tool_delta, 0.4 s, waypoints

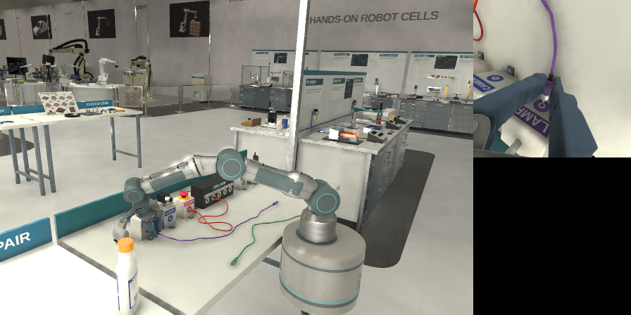R -317 695 1241, 21 92 35, -51 40 -76, 11. Base. Camera 736, 1 27 96, 100 -4 0

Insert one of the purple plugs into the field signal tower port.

R487500500499500499495 B500500500
